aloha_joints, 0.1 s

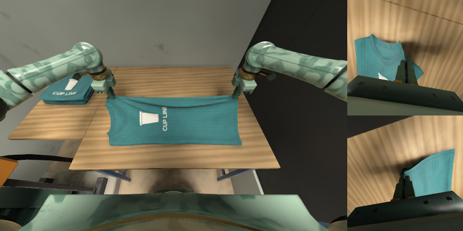R joints 92 46 -94 82 115 -98 -23, 560 -308 146, 3 -4 -100, -100 1 -3, 4. L joints 85 45 -82 81 111 -106 -21, 561 310 143, 3 5 -100, 100 0 3, 4. Torso joints 320. Base. Head 0 55. Camera 146 0 565, 57 0 -82, 0 -100 0
[1.476, 0.791, -1.425, 1.418, 1.945, -1.852, -0.359, 0.04, 1.613, 0.801, -1.634, 1.428, 1.998, -1.713, -0.397, 0.03, 0.320, 0.000, 0.000, 0.000, 0.001, 0.958]

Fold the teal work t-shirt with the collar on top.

[1.540, 0.842, -1.446, 1.537, 2.014, -1.936, -0.250, 0.05, 1.682, 0.854, -1.649, 1.556, 2.038, -1.788, -0.293, 0.01, 0.320, 0.000, 0.000, 0.000, 0.001, 0.958]
